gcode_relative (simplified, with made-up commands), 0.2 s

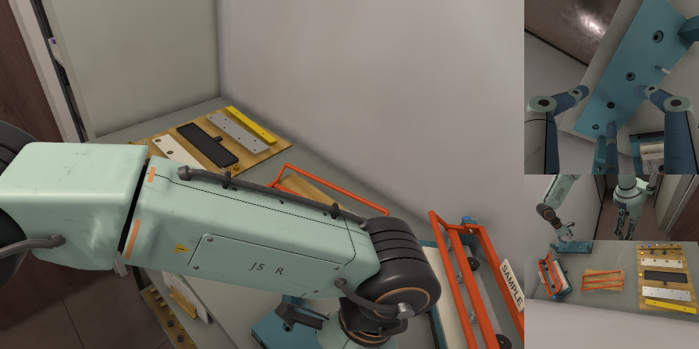R 675 -22 88, 0 1 -100, 81 58 0, 74, tips 0 -45 147, 39 22 147, -39 22 147. Base. Camera 531 -214 614, 9 77 -63, 99 -10 3

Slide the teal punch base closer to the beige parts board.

G91 G1 X-1.9 Y0.3 Z-8.1 A0.0 B0.0 C0.0 S74.7
